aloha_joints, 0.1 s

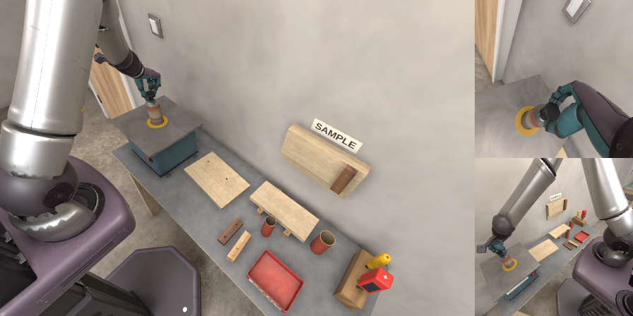R joints -11 40 35 103 96 -26 -99, 502 326 350, 0 -1 -100, 91 42 -1, 35, tips 15 22 124, 24 72 126, 7 72 126, -9 40 58, -21 40 52. Torso joints 834. Base. Camera 96 -393 876, 54 35 -76, 61 -79 7
[-0.193, 0.694, 0.608, 1.796, 1.676, -0.456, -1.728, 0.36, 0.015, 0.022, 0.124, 0.024, 0.072, 0.126, 0.007, 0.072, 0.126, -0.009, 0.040, 0.058, -0.021, 0.040, 0.052, 0.834, 0.000, 0.000, 0.000]

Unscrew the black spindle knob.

[-0.185, 0.695, 0.608, 1.796, 1.680, -0.431, -1.749, 0.39, 0.015, 0.019, 0.124, 0.024, 0.073, 0.125, 0.007, 0.074, 0.125, -0.009, 0.041, 0.058, -0.021, 0.039, 0.054, 0.834, 0.000, 0.000, 0.000]
